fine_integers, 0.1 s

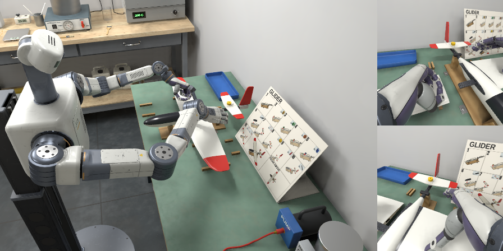R 654 207 114, -4 52 -85, 100 10 1, 96, tips 15 -28 114, 21 121 114, 4 122 115, -13 122 112, -28 116 93. L 573 410 86, 6 -64 -77, -100 -9 0, 0, tips 17 -40 106, 20 -51 108, 7 -45 62, -10 -43 56, -22 -42 51. Base. Camera 373 -933 1000, 13 77 -62, 99 -16 -1
65377,20660,11405,-18099,-19945,-5161,9600,1527,-2826,11362,2106,12107,11406,412,12241,11536,-1271,12246,11182,-2793,11580,9343,57341,40973,8611,19106,-17484,6937,0,1665,-4018,10600,1962,-5071,10802,661,-4519,6248,-1013,-4309,5597,-2198,-4221,5094,0,0,0

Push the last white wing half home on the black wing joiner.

65562,20863,10198,-17746,-19542,-5624,9600,1523,-2844,11350,2105,12154,11370,446,12210,11522,-1283,12245,11171,-2871,11806,9123,57351,40972,8634,19103,-17482,6935,0,1839,-4891,10133,2109,-4157,10204,664,-4440,6312,-1017,-4269,5590,-2163,-4225,5106,5,4,-4
